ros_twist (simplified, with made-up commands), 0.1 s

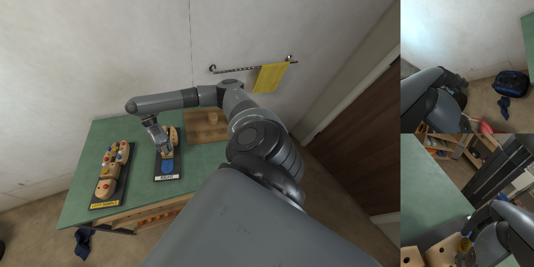R 454 -245 91, 0 1 -100, -95 30 0, 29, tips 17 24 124, 26 70 125, 6 69 124, -13 41 66. L 414 444 356, 0 0 -100, -100 0 0, 96, tips 17 13 122, 29 -106 123, 6 -107 125, -18 -107 121. Base. Head -52 50. Camera 98 -60 630, 39 -51 -77, -79 -61 0

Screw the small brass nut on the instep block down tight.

right_twist: {linear: {x: 0.000, y: 0.000, z: 0.000}, angular: {x: 0.00, y: 0.00, z: 0.00}}
right_gripper: {position: 0.029}
right_thumb: {thumb_x: 0.000, thumb_y: 0.000, thumb_z: 0.000}
right_index: {index_x: 0.000, index_y: 0.000, index_z: 0.000}
right_middle: {middle_x: 0.000, middle_y: 0.000, middle_z: 0.000}
right_ring: {ring_x: 0.000, ring_y: 0.000, ring_z: 0.000}
left_twist: {linear: {x: 0.000, y: 0.000, z: 0.000}, angular: {x: 0.00, y: 0.00, z: 0.00}}
left_gripper: {position: 0.096}
left_thumb: {thumb_x: 0.000, thumb_y: 0.000, thumb_z: 0.000}
left_index: {index_x: 0.000, index_y: 0.000, index_z: 0.000}
left_middle: {middle_x: 0.000, middle_y: 0.000, middle_z: 0.000}
left_ring: {ring_x: 0.000, ring_y: 0.000, ring_z: 0.000}
cmd_vel: {linear: {x: 0.000, y: 0.000}, angular: {z: 0.00}}
head: {pan: 0.00, tilt: 0.00}
